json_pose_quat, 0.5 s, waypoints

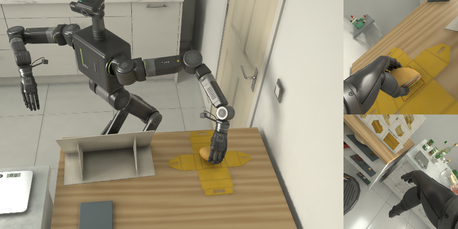R 359 -99 122, 0 0 -100, 42 91 0, 96, tips 15 -12 123, 21 106 124, 4 106 125, -13 107 122, -28 104 102. L -84 725 52, 4 -15 -99, -78 -63 6, 59, tips 15 -11 124, 22 -84 126, 4 -87 126, -13 -88 121, -28 -87 109. Base. Camera 959 1409 1466, -54 -49 -69, -71 71 5
{"right": {"position": [0.359, -0.099, 0.122], "rotation": [0.000, -0.217, -0.976, 0.001], "gripper": 0.096, "thumb": [0.015, -0.012, 0.123], "index": [0.021, 0.106, 0.124], "middle": [0.004, 0.106, 0.125], "ring": [-0.013, 0.107, 0.122], "little": [-0.028, 0.104, 0.102]}, "left": {"position": [-0.084, 0.725, 0.052], "rotation": [0.058, 0.901, -0.427, 0.052], "gripper": 0.059, "thumb": [0.015, -0.011, 0.124], "index": [0.022, -0.084, 0.126], "middle": [0.004, -0.087, 0.126], "ring": [-0.013, -0.088, 0.121], "little": [-0.028, -0.087, 0.109]}, "base": [0.000, 0.000, 0.000]}

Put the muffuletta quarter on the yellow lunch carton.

{"right": {"position": [0.360, -0.099, 0.121], "rotation": [0.001, -0.217, -0.976, 0.001]}, "left": {"position": [-0.101, 0.722, 0.048], "rotation": [0.059, 0.901, -0.427, 0.051], "gripper": 0.045, "thumb": [0.015, -0.016, 0.124], "index": [0.021, -0.083, 0.126], "middle": [0.004, -0.083, 0.125], "ring": [-0.012, -0.086, 0.121]}}
